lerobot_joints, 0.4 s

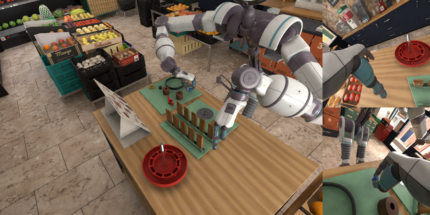R joints 95 66 -94 127 117 -64 -81, 394 -167 911, -8 11 -99, -61 78 14, 2, tips 19 41 152, 26 73 154, 9 54 86. L joints 75 61 -35 119 49 -100 59, 684 373 1135, 1 0 -100, -92 -39 -1, 85, tips 21 14 152, 22 -129 153, 8 -54 93. Torso joints 483. Base. Camera 1136 698 1806, -36 -64 -68, -82 56 -10
{"right_j1.pos": 94.6, "right_j2.pos": 66.5, "right_j3.pos": -94.1, "right_j4.pos": 127.0, "right_j5.pos": 116.9, "right_j6.pos": -63.8, "right_j7.pos": -80.7, "right_grip.pos": 2, "right_thumb_x.pos": 19.2, "right_thumb_y.pos": 41.3, "right_thumb_z.pos": 151.7, "right_index_x.pos": 25.9, "right_index_y.pos": 73.0, "right_index_z.pos": 153.9, "right_middle_x.pos": 8.8, "right_middle_y.pos": 54.1, "right_middle_z.pos": 86.2, "left_j1.pos": 75.5, "left_j2.pos": 61.2, "left_j3.pos": -35.1, "left_j4.pos": 119.1, "left_j5.pos": 48.7, "left_j6.pos": -99.9, "left_j7.pos": 59.5, "left_grip.pos": 72, "left_thumb_x.pos": 21.4, "left_thumb_y.pos": 13.9, "left_thumb_z.pos": 151.8, "left_index_x.pos": 22.0, "left_index_y.pos": -129.4, "left_index_z.pos": 152.5, "left_middle_x.pos": 8.1, "left_middle_y.pos": -54.5, "left_middle_z.pos": 92.9, "t1.pos": 482.9, "forward.pos": 0.0, "left.pos": 0.0, "turn_left.pos": 0.0}

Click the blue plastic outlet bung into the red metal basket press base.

{"right_j1.pos": 102.1, "right_j2.pos": 62.6, "right_j3.pos": -90.9, "right_j4.pos": 124.0, "right_j5.pos": 122.9, "right_j6.pos": -65.7, "right_j7.pos": -73.1, "right_grip.pos": 0, "right_thumb_x.pos": 25.4, "right_thumb_y.pos": 63.9, "right_thumb_z.pos": 144.9, "right_index_x.pos": 28.1, "right_index_y.pos": 52.9, "right_index_z.pos": 145.8, "right_middle_x.pos": 8.9, "right_middle_y.pos": 54.2, "right_middle_z.pos": 79.8, "left_j1.pos": 75.6, "left_j2.pos": 61.1, "left_j3.pos": -35.1, "left_j4.pos": 119.1, "left_j5.pos": 48.7, "left_j6.pos": -99.9, "left_j7.pos": 59.5, "left_grip.pos": 71, "left_thumb_x.pos": 21.4, "left_thumb_y.pos": 13.5, "left_thumb_z.pos": 151.9, "left_index_x.pos": 22.6, "left_index_y.pos": -129.6, "left_index_z.pos": 152.6, "left_middle_x.pos": 8.1, "left_middle_y.pos": -54.5, "left_middle_z.pos": 92.8, "t1.pos": 482.4, "forward.pos": 0.0, "left.pos": 0.0, "turn_left.pos": 0.0}
